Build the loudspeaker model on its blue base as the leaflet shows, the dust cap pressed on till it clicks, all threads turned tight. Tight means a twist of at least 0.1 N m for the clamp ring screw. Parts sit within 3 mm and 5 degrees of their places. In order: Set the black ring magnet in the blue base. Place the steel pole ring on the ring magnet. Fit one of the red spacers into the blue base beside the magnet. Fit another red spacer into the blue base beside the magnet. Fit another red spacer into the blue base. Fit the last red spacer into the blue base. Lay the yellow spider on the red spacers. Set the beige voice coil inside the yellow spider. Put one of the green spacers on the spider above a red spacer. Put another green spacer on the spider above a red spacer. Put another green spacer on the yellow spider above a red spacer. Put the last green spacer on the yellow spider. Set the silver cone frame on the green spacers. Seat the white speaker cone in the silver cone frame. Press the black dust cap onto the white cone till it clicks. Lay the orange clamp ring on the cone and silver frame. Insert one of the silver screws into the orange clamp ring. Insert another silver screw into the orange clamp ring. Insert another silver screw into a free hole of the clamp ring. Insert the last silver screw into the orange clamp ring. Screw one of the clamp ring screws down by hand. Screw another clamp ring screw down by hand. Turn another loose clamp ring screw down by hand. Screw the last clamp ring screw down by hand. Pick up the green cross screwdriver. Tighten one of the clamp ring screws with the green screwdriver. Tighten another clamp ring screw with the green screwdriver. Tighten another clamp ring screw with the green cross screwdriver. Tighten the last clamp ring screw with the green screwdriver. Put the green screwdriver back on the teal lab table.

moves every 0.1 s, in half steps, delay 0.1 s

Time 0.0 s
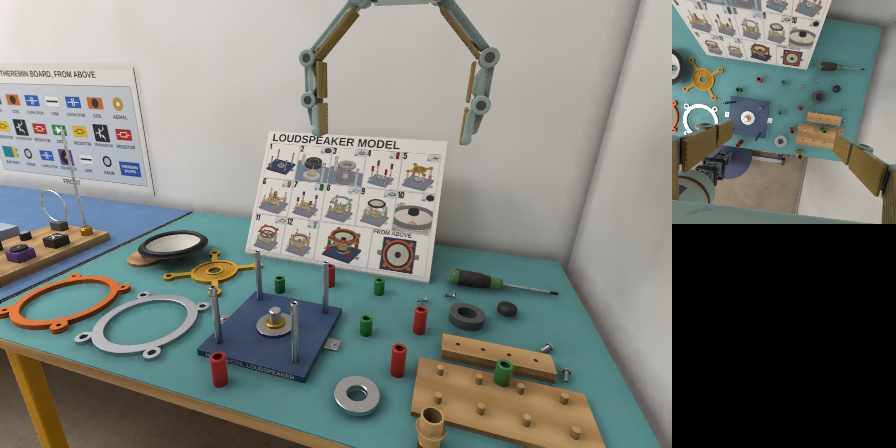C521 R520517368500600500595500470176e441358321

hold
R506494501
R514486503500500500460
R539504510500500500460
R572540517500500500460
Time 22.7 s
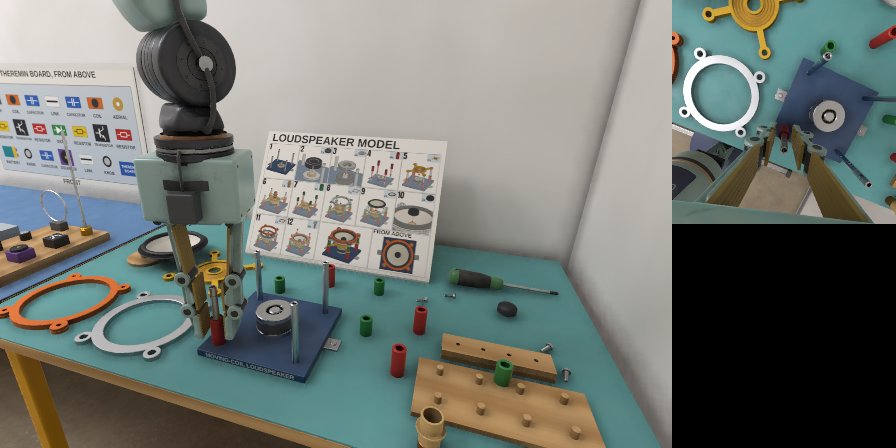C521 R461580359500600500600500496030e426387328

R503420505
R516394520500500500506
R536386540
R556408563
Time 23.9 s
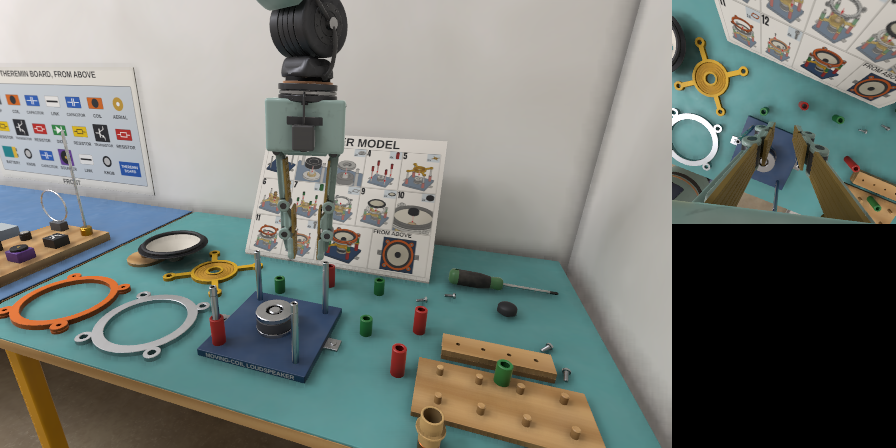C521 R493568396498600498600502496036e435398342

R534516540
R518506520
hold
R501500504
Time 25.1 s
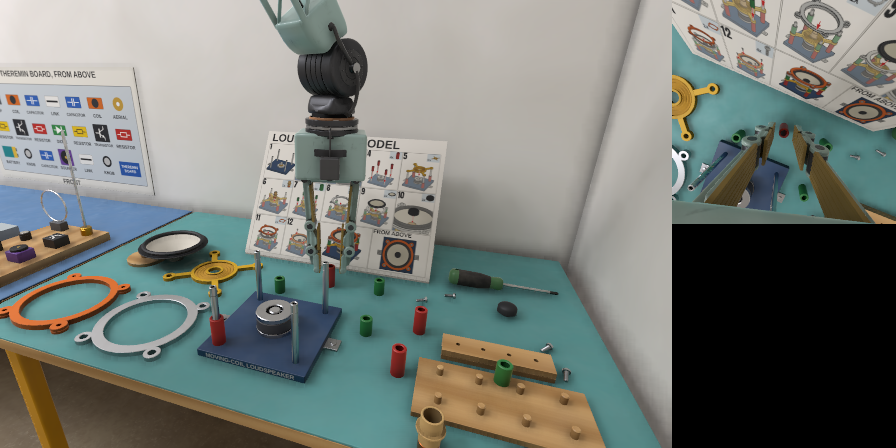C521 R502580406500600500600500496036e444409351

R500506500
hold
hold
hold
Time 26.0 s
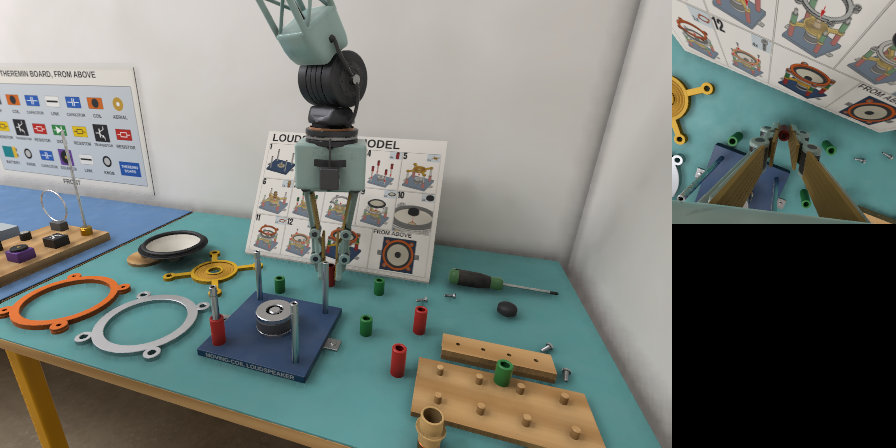C521 R502582406500600500600500495019e444409351

R496412444
R493390417
R492390402
R493414409497500503500
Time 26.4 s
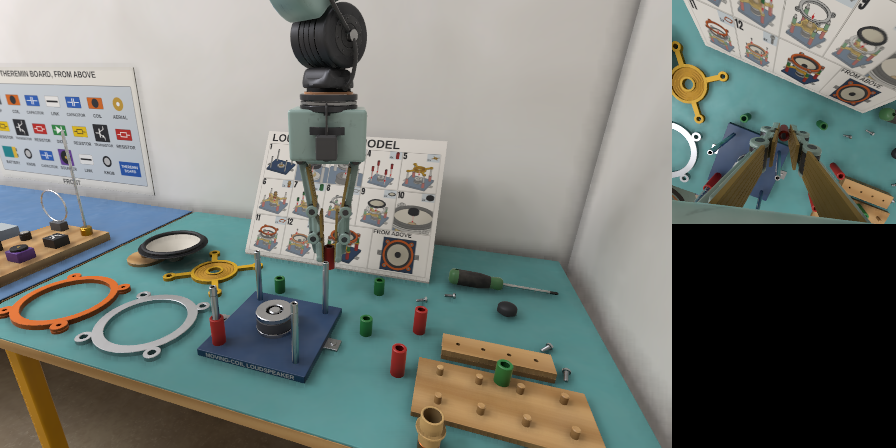C521 R501566395502600501600499495019e437397339

R495446427
R497482456
R498502479
R501510494
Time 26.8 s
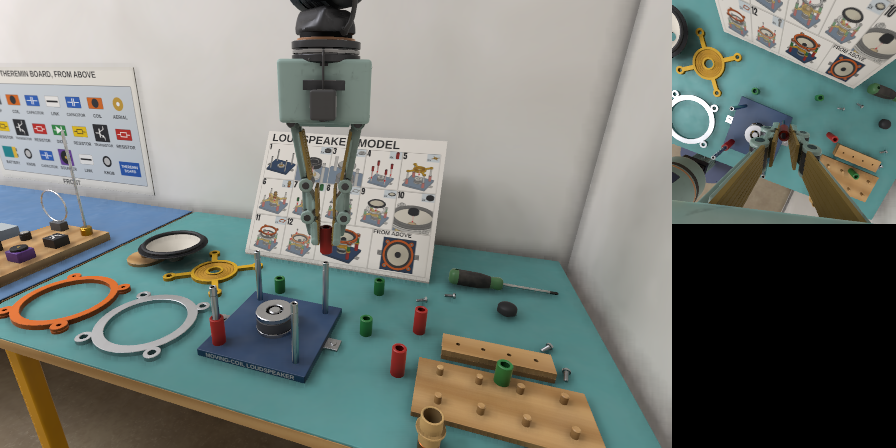C521 R500552379500600502600500495019e431388325

hold
hold
hold
R498512500
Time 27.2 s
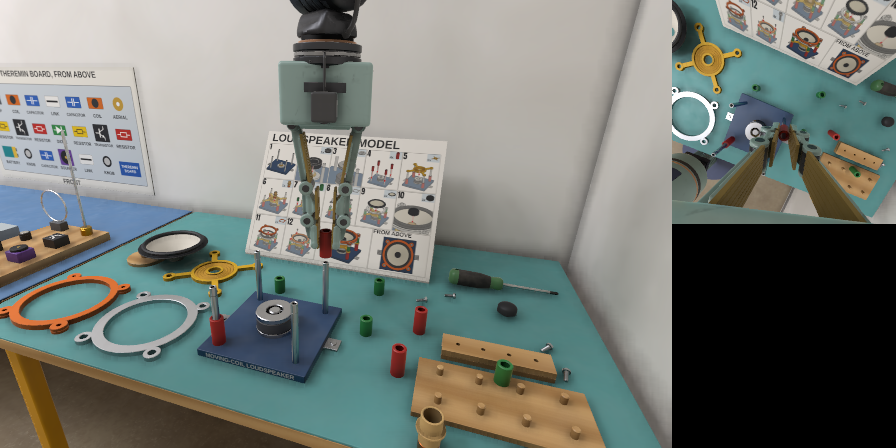C521 R500554379500600500600500495019e431389326

R498526500
R500548500
R500566500
R500580500
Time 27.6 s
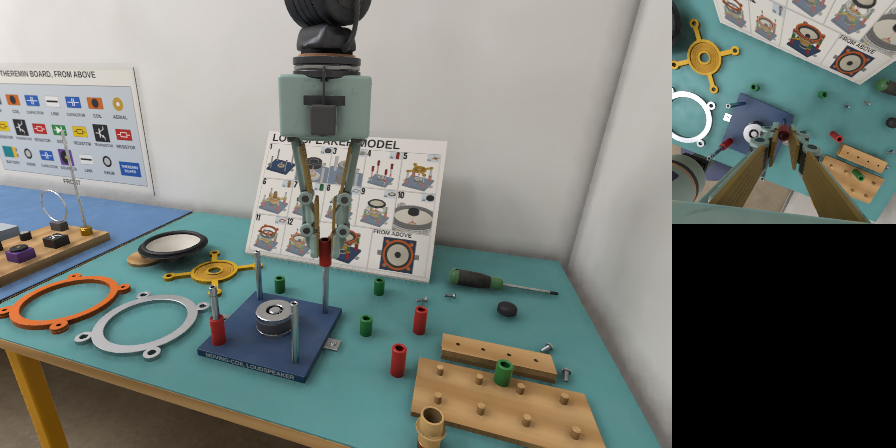C521 R500561379500600500600500495019e436392330

R498580500
R500568498
R498554498
R500536500
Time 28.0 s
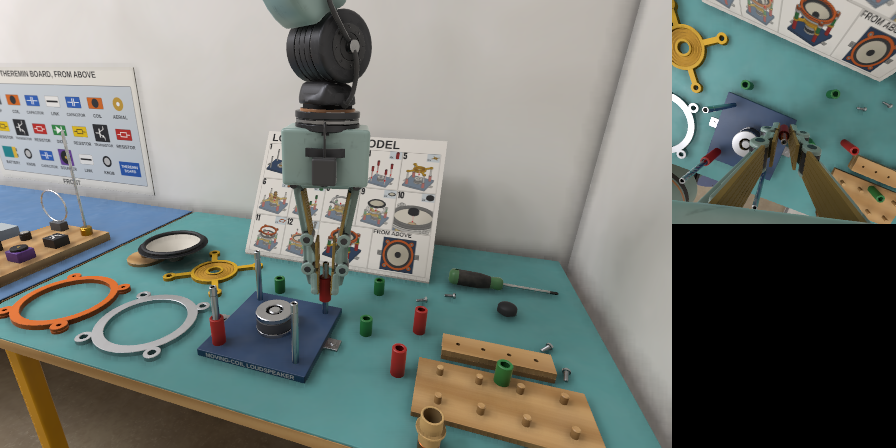C521 R500577378500600500600500495018e444399335

R500518500
R500504500
hold
hold
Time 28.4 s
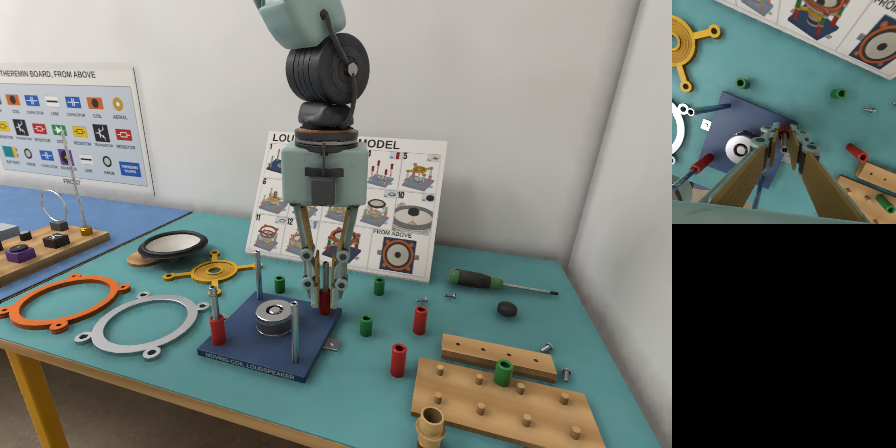C521 R500580378500600500600500495018e445400336

R500502500500500500512
hold
hold
R500500500
hold
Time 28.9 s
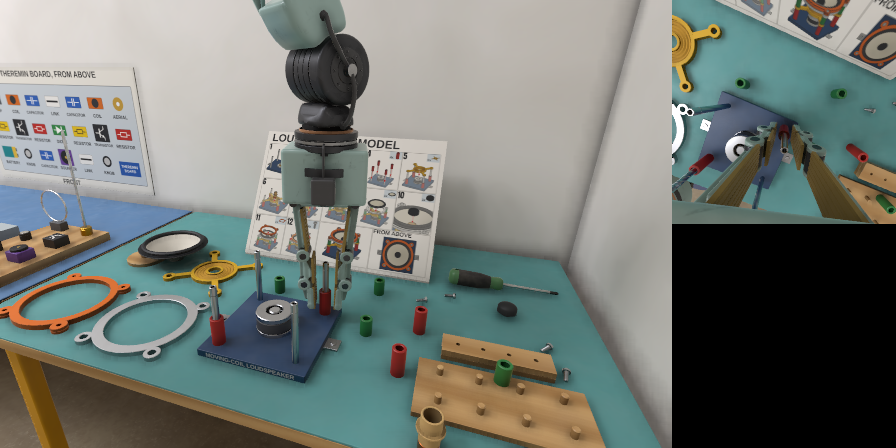C521 R500581379500600500600500495030e445401336

hold
R500492500
R500480500
R503448497
R508408491500502500500
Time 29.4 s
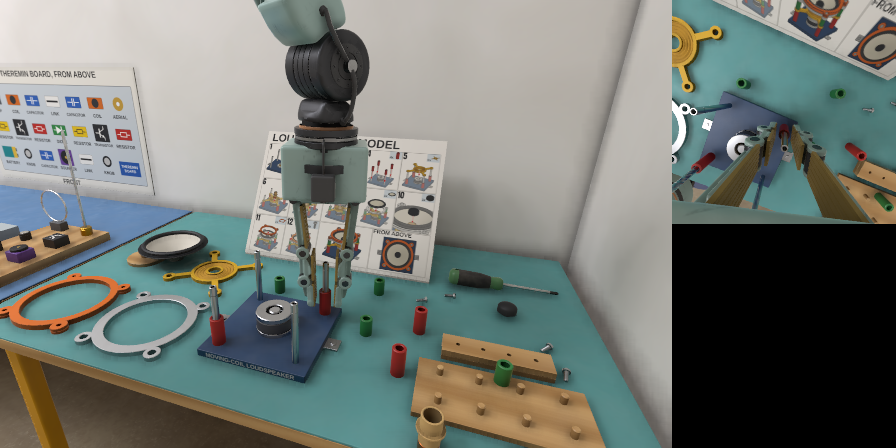C521 R500579378500600500600500495030e444400335

R520386474500506500506
R542396448500512502500
R565450424500518502500
R580522403500524502500
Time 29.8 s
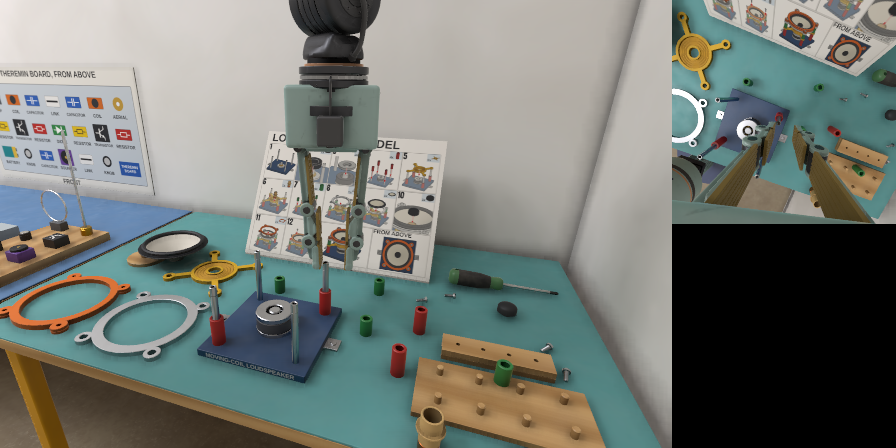C521 R506556371501600501599499489036e437390321

R582574401498524502500
R577584406498522500500
R556564428498516498500
R534538456497510497500
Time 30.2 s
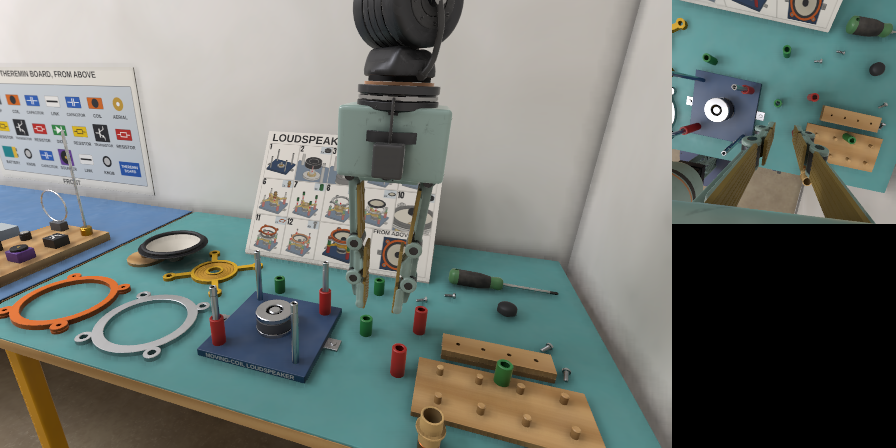C521 R521567353499600501597502475036e450396317

R514516481
R506506493497502495500
hold
hold
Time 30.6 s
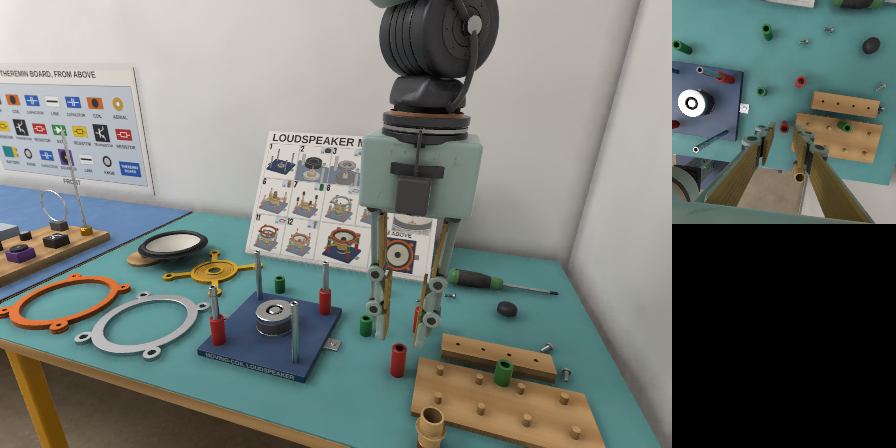C521 R526572347499600501595501470036e455399315

hold
R500512500
R500526500498500500500
R500542500
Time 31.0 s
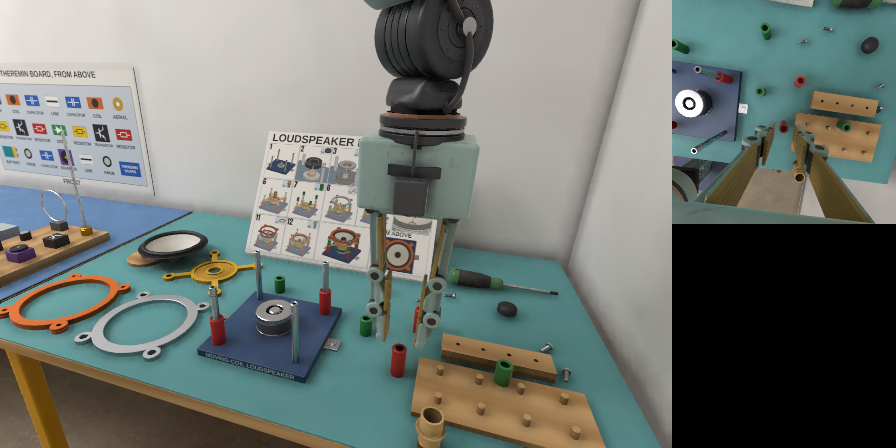C521 R526573347500600500595500470036e455399315

R500548500
R500540500
R500522500500500498476
hold
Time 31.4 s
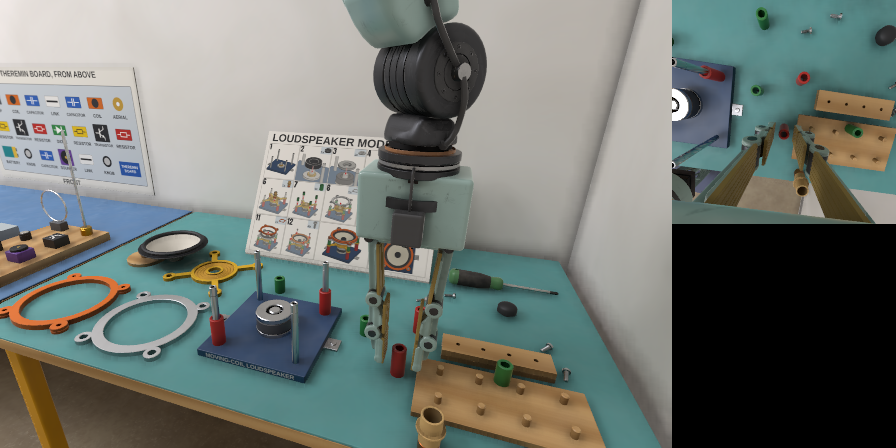C521 R526582347500600499595500470036e460404318

hold
hold
hold
hold
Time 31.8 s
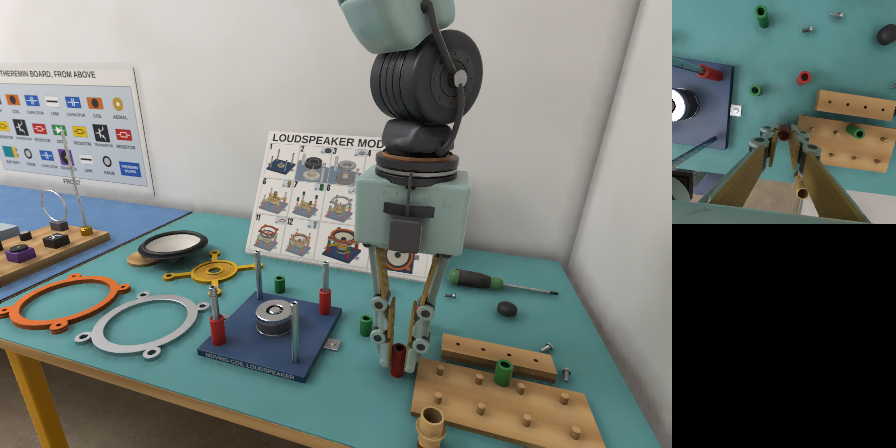C521 R526583347501600499595499470019e461404318

R500498500
R496488499500500500504
R485468501
R458428503
R427394505500500502500
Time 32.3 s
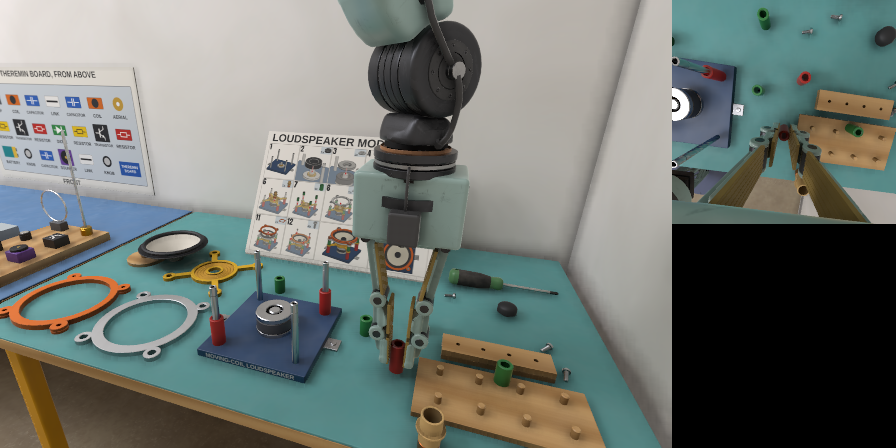C521 R525580347501600500595499470019e458402317

R401384505
R388396507
R390426505
R403458506
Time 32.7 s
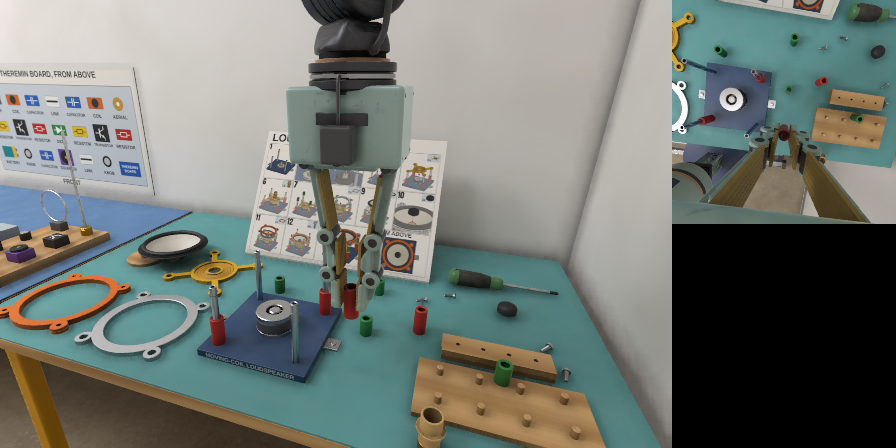C521 R503555348503600500595497470019e428382310

R433490506
R465508503
R487512501
hold
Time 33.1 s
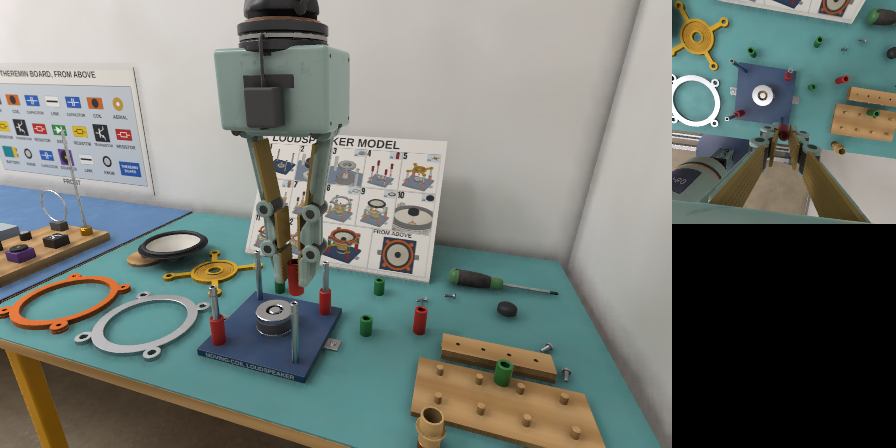C521 R491553349502600499595498470019e422380309

R500500500
hold
R500502500
R498508500
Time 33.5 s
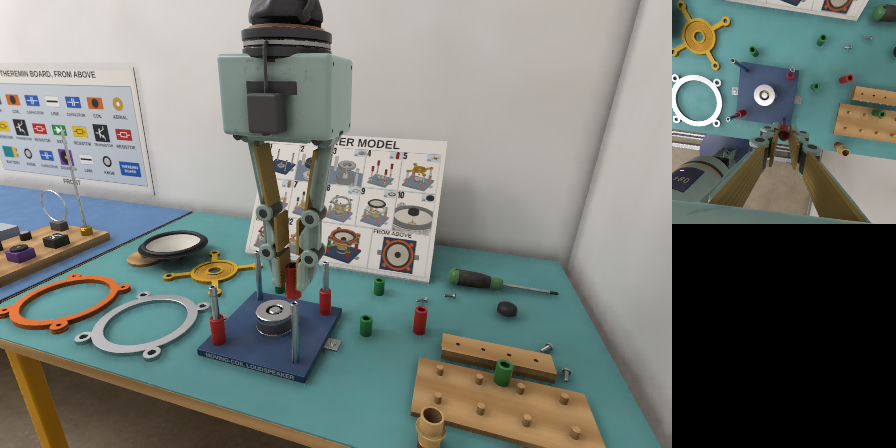C521 R491554349500600500595500470019e424380310

R498518500
R500540500
R500562500
R500578500
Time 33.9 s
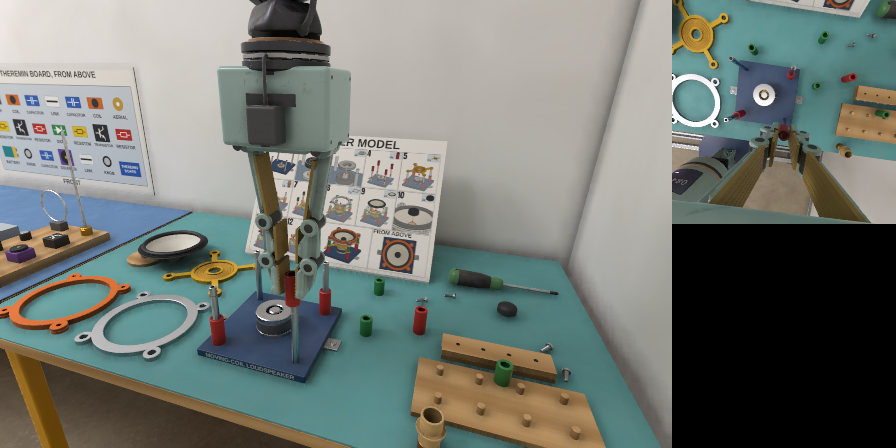C521 R490558349500600499595500470019e427382311

R498580500
R500572500
R500560500
R498540500
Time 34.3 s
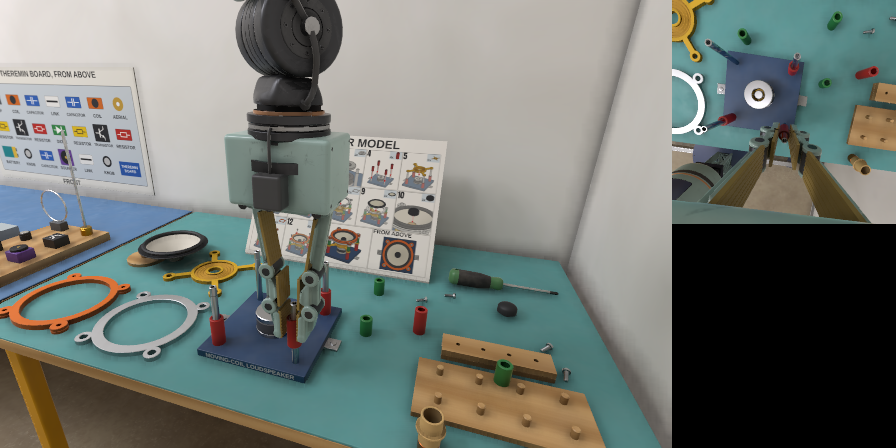C521 R490574349499600499595500470019e438389318

R500522500
R500508500
R500502500
hold
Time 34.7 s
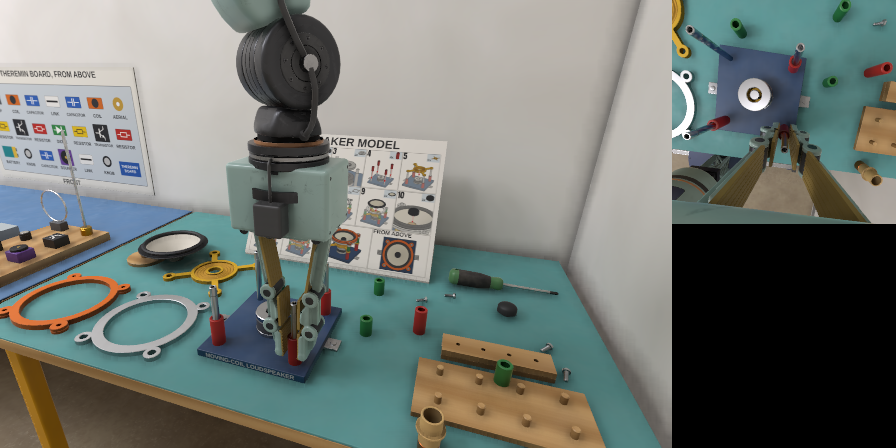C521 R490580349500600500595500470019e442392320

hold
R500502500500500500511
hold
hold
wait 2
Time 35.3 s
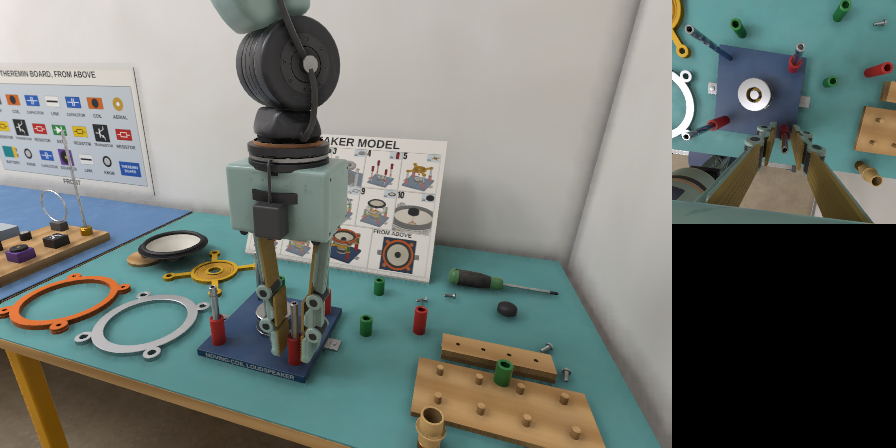C521 R490581349500600500595500470030e442392320

hold
R500496500
R500484500
R502462500
R506424501500498500500
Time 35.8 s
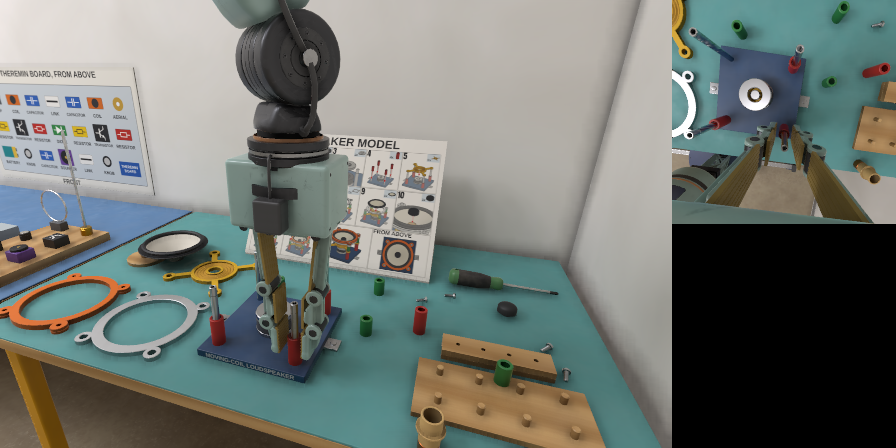C521 R490578349500600500595500470030e441391320

R519392508500494500506
R547376520500484500500
R579398533500476502500
R605456545500468502500
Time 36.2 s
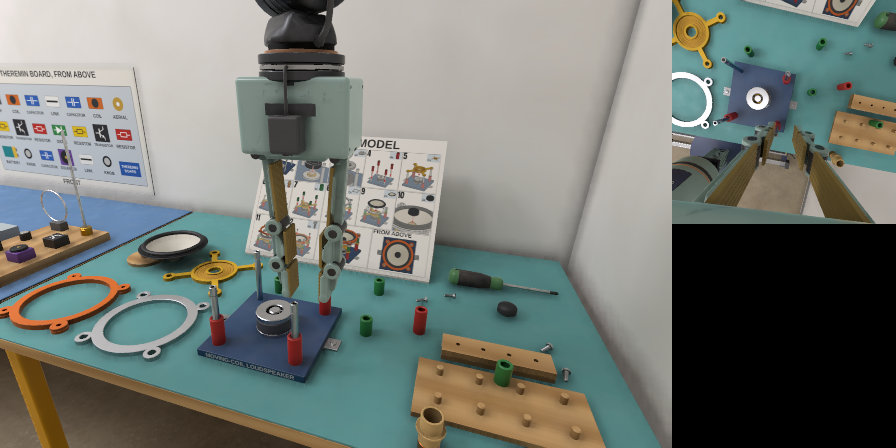C521 R497555352501600500598499478036e429383313

R618520552500464502500
R620570552500464500500
R613588546500466498500
R605584545501468496500
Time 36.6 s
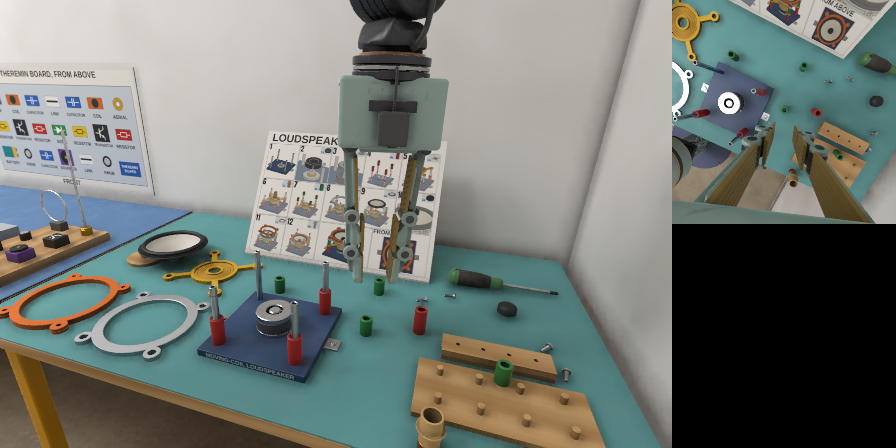C521 R521560362498600499600502503036e444393319

R594568540501472494500
R566538528504482493500
R537518516504490493500
R515504505
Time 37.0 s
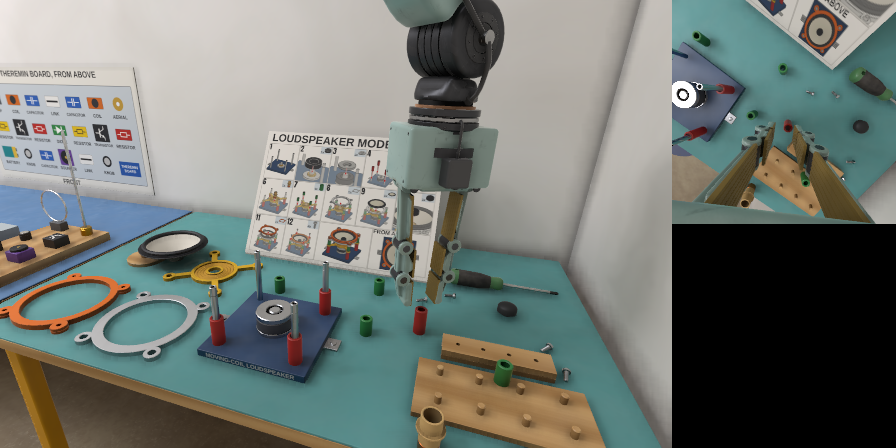C521 R538572370498600499598502521036e462409328

R503502503503498495500
hold
hold
R502512500
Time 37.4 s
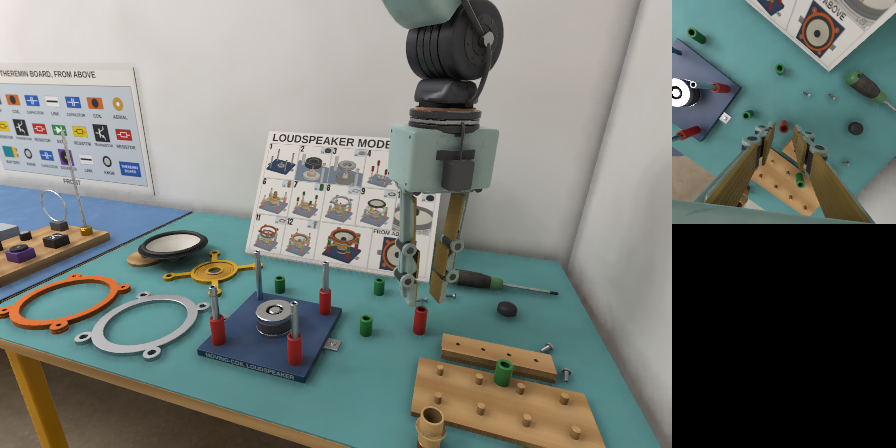C521 R538572370500600500598500522036e461409328

R502526500
R502544500
R500548500
R500540500
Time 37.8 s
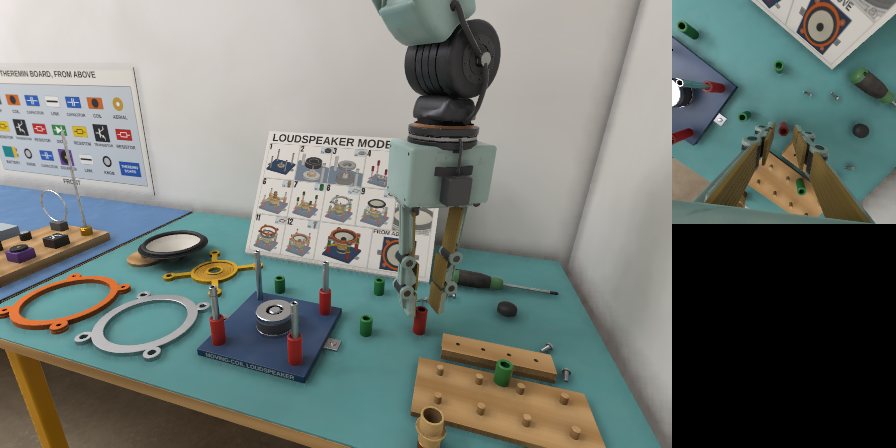C521 R539579370500600500598500522036e464411329

R500522500500500500476
hold
hold
hold
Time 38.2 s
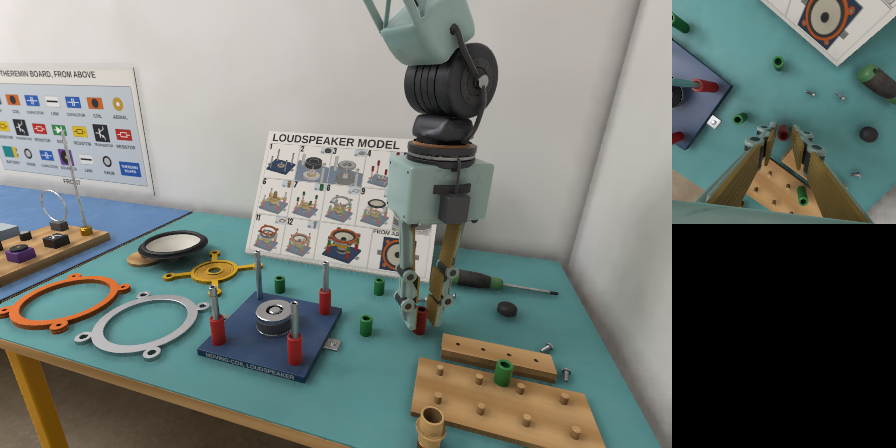C521 R539583370500600500598500522018e466414330

hold
hold
R498498500
R496490501
R489474504
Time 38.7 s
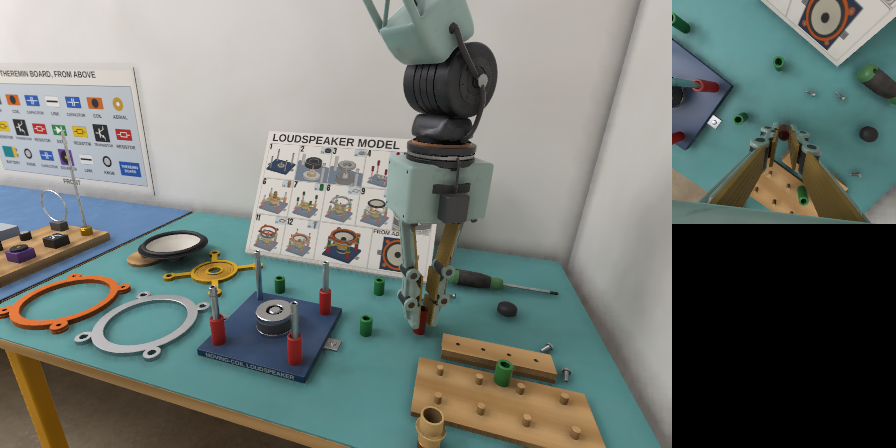C521 R538583370500600500598500522018e466414330

R467440509500496500500
R441406516500494500500
R413386522500490500500
R392390528497488503500
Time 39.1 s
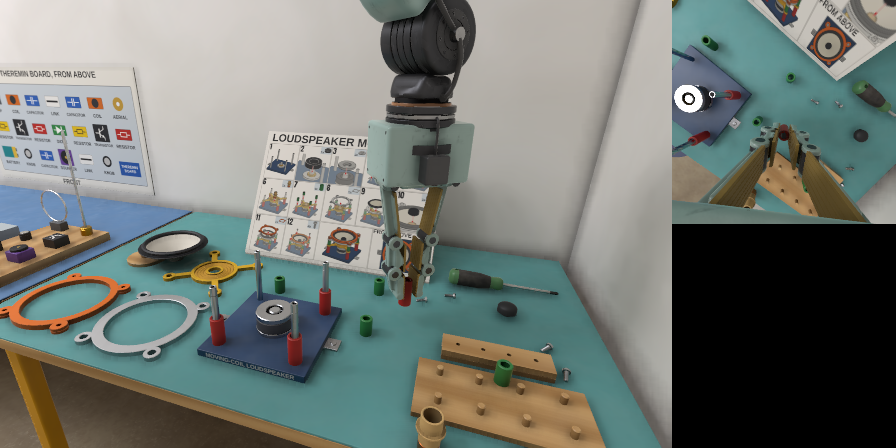C521 R529568373502600501597498525018e456405328

R381416532497486505500
R378446535497486505500
R378476535499486506500
R376492533501486506500
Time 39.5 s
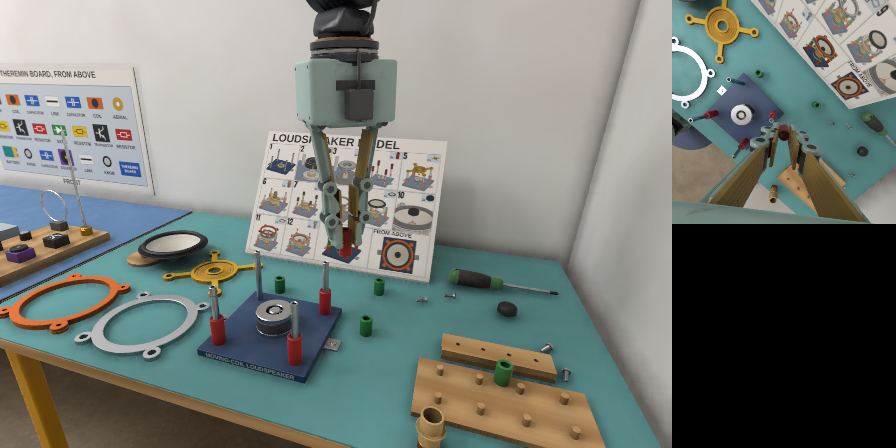C521 R504552379503600500594497535018e434390326

R379502531501488506500
R383502532501488506500
R402502528501488506500
R424504521501492506500
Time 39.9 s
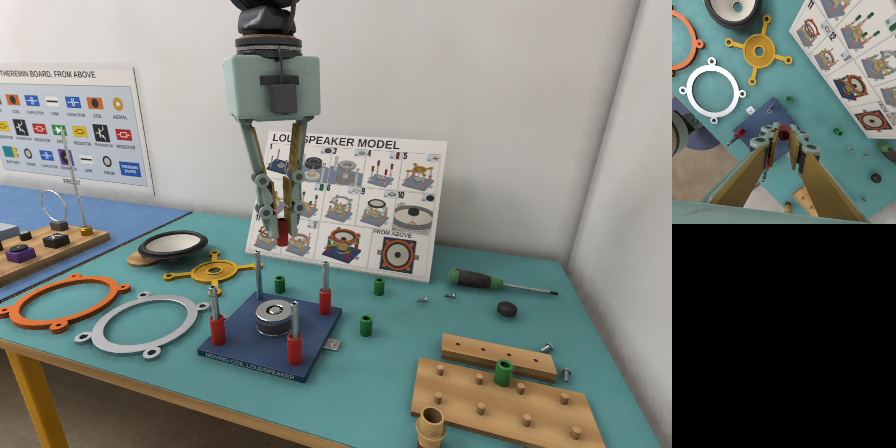C521 R479552386503600500590498543018e419384327

R455510511501496506500
R478512506
R495510503
hold
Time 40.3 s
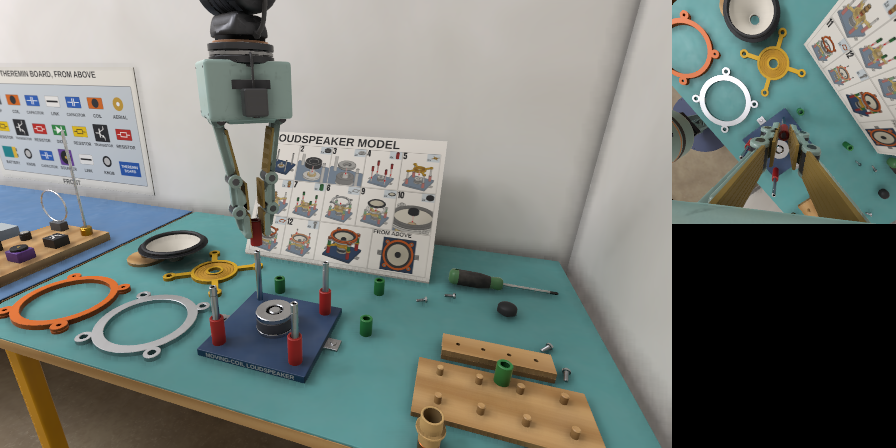C521 R470553388501600500589499546018e414383329

hold
hold
R500510498
R498524498
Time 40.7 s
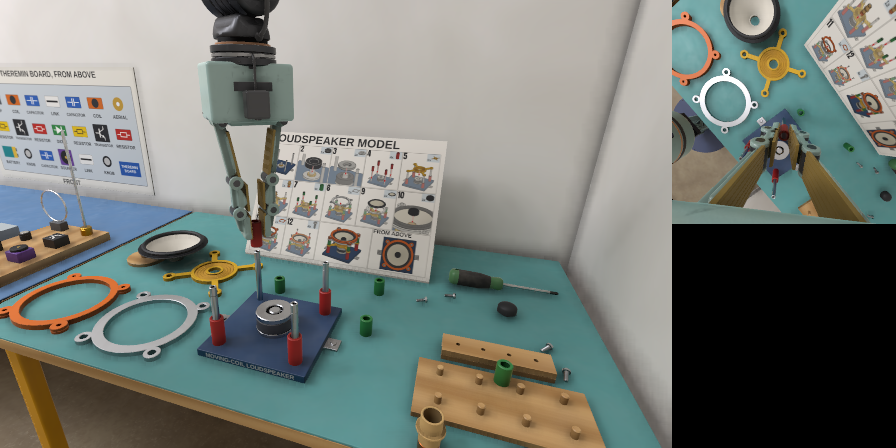C521 R471554388500600500589500546018e416383329

R500550500
R500568500
R500580500
R500576500
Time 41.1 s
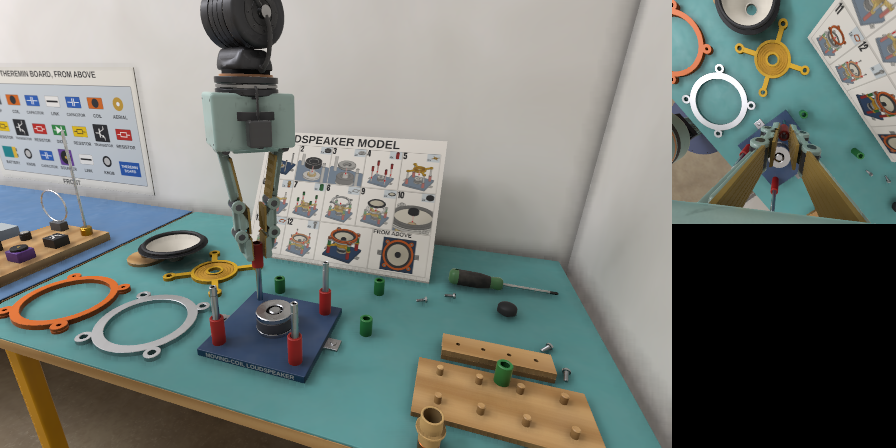C521 R471566388499600499589501546018e420387334

R500568500
R498554500
R498534500
R500518500
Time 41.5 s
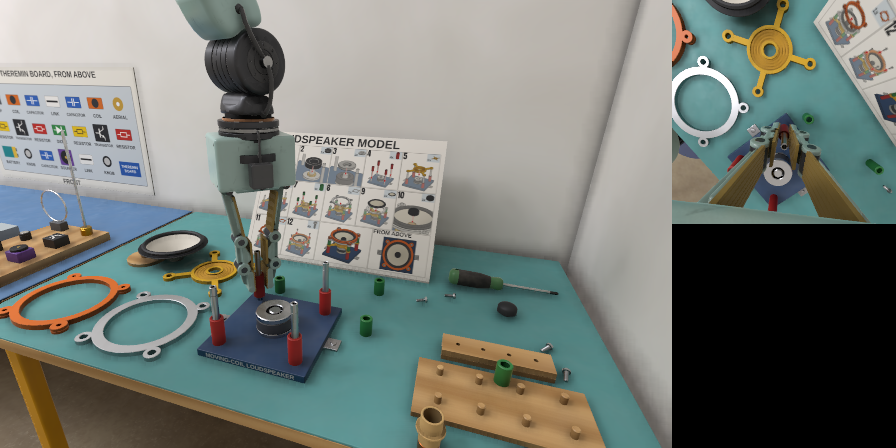C521 R470579388500600500589500546018e427394342

hold
hold
R500502500500500500511
hold
hold
